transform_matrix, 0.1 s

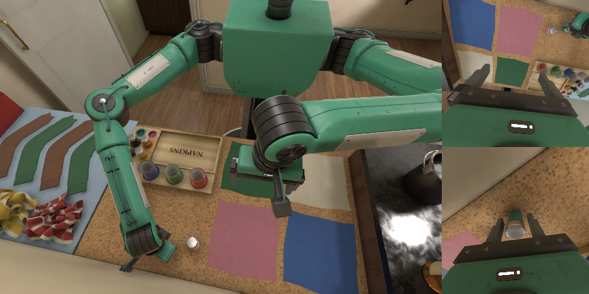R 723 -267 39, 0 0 -100, -35 -94 0, 52. L 578 3 375, 0 0 -100, 0 -100 0, 110. Base. Camera 762 -43 817, -51 -12 -85, -18 98 -3
right matrix: 0.936 -0.351 -0.001 0.723 -0.351 -0.936 0.000 -0.267 0.000 0.001 -1.000 0.039; gripper: 0.052
left matrix: 1.000 0.000 -0.002 0.578 0.000 -1.000 0.001 0.003 -0.002 -0.001 -1.000 0.375; gripper: 0.110
base: 0.000 0.000 0.000

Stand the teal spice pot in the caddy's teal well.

right matrix: 0.936 -0.351 -0.001 0.722 -0.351 -0.936 0.000 -0.267 -0.001 0.000 -1.000 0.039; gripper: 0.048
left matrix: 1.000 0.001 -0.001 0.578 0.001 -1.000 0.001 0.003 -0.001 -0.001 -1.000 0.375
